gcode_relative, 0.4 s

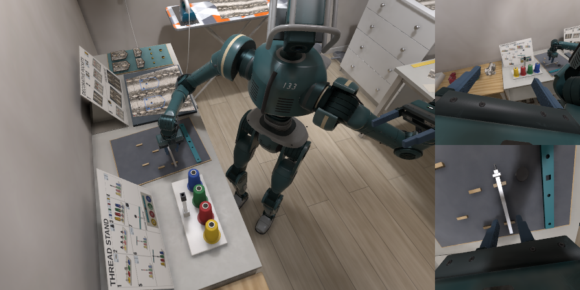R 378 -315 78, -3 -8 -100, -89 46 -1, 36. L 172 386 550, 78 -54 -33, -63 -68 -38, 110. Base. Camera 830 314 1080, -48 -38 -79, -63 77 1

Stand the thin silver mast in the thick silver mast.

T1 G91 G1 X1.2 Y-1.6 Z-11.3 A0.0 B0.1 C-0.2 S36.3
